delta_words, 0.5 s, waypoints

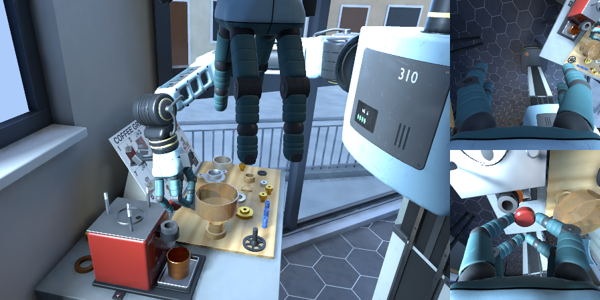R -88 416 617, 22 97 -5, 32 -2 95, 27, tips 19 -21 130, 19 21 131, -19 7 127, -19 -8 126. L 28 99 292, 0 100 0, -17 0 99, 112, tips 19 66 131, 19 -66 131, -19 -66 131, -19 66 131. Base. Camera 605, 1 42 91, 100 -3 0

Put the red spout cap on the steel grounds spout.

R left 9 down 17 near 32 tipaway 0 close 15t500510497i500486495m500499500r500501500 L right 0 tipaway 0 B500500500
